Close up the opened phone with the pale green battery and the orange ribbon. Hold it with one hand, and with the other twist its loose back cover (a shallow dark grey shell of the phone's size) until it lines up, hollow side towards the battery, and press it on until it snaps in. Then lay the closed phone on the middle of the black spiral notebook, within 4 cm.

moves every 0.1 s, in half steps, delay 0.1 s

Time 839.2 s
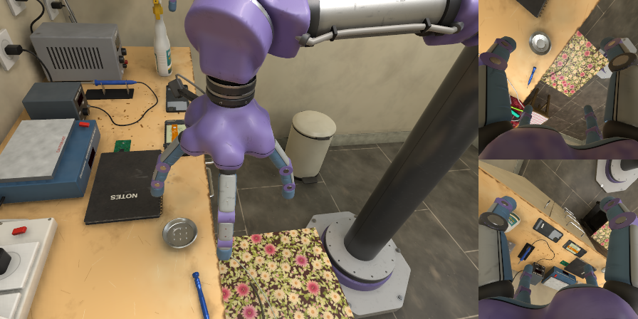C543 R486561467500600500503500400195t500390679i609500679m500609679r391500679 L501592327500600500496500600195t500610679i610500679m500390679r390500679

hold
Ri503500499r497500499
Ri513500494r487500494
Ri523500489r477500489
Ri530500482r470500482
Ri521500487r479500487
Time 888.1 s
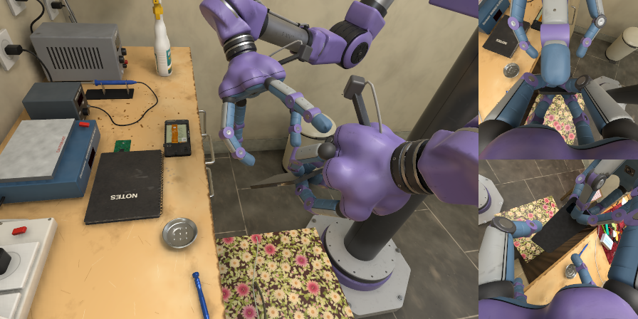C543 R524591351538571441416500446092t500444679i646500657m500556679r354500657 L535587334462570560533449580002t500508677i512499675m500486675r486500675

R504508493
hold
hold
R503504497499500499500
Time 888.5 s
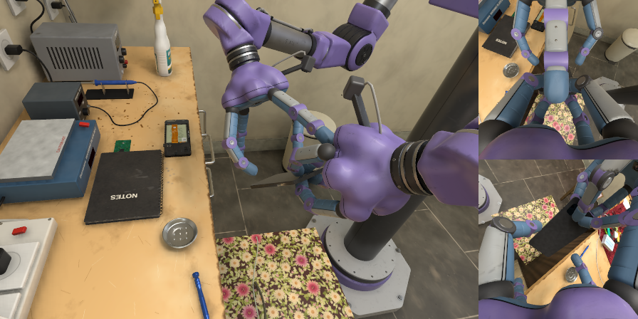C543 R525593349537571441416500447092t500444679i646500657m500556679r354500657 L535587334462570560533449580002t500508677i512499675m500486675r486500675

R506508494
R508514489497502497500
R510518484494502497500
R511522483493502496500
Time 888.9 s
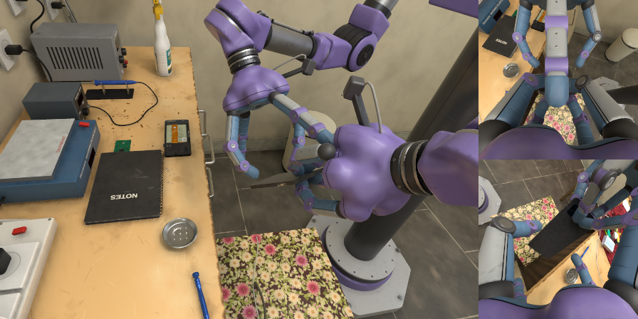C543 R526595347538570439415500447092t500444679i646500657m500556679r354500657 L535587334462570560533450580002t500508677i512499675m500486675r486500675

R511520483493502496500
R510516487 Lt501489493m503503499r509508495
R505512491497502500500
hold
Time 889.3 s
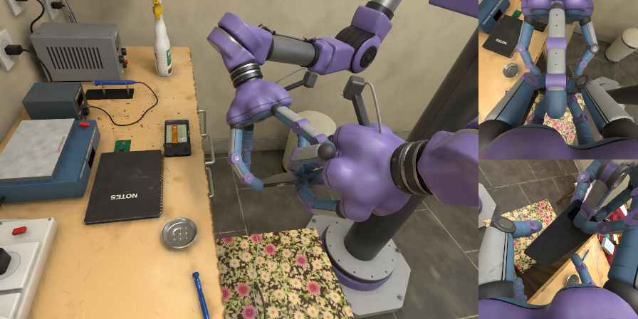C543 R528598344539566436415500448092t500444679i646500657m500556679r354500657 L535587334462570560533450580002t500508677i512499675m500486676r486500675

R501502499499500499500
hold
Rt500506500m500494500
Rt500512500m500488500
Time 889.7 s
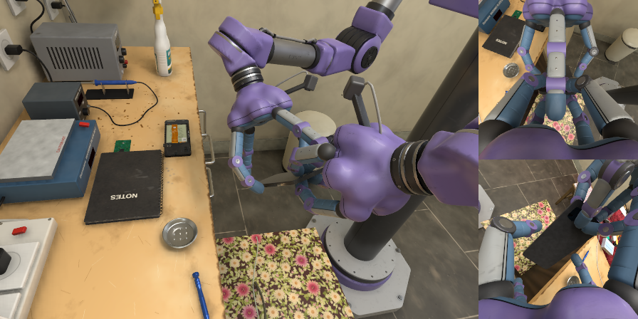C543 R529599344539566436415500448091t500445679i646500657m500556679r354500657 L535587334462570560533450580002t500508677i512499675m500486676r486500675

Rt500512500m500488500
Rt500512500m500488500
Rt500503499i499500501m500497499r501500501
Rt500508496i495500504m500487495r505500505
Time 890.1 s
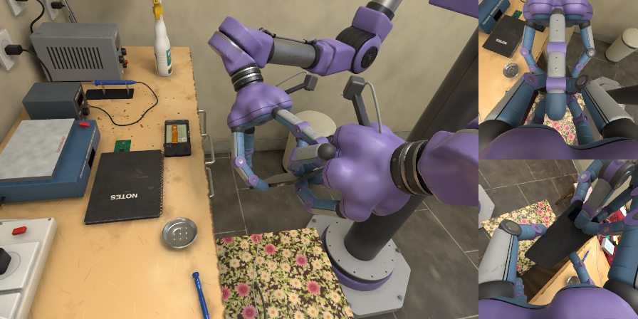C543 R529599344539566436415500448072t500455680i646500657m500547680r354500657 L535587333462570560533450580002t500508677i512499675m500486676r486500675

Rt500514493i492500506m500478490r508500506
Rt500516493i492500506m500478491r508500506
Rt500518493i492500506m500477491r508500506
Rt500518494i492500505r508500505 Lt501488492r508507495
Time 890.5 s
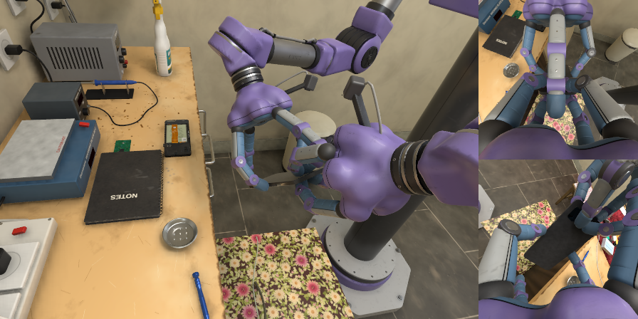C543 R529599344539566436415500448070t500455678i638500664m500545678r363500664 L535587334462570560533450580002t500508677i512499675m500486676r486500675

Ri492500505r508500505
Rt500517494i492500505r508500505
Ri494500504r508500505
Ri494500504r508500505
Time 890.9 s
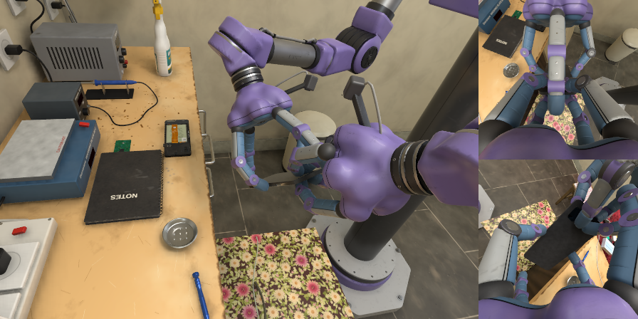C543 R529599344539566436415500448070t500455679i628500670m500545678r372500671 L535587334462570560533450580002t500508677i512499675m500486676r486500675

Ri494500504r509500504 Lt500494496i495501497m502501499r504504497
Ri494500504r508500504 Lt500501500i499500500m500501500r501500500
Ri493500504 Lt500502500i502500500m500498500r498500500
Ri494500503 Lt500504500i504500500m500496500r496500500
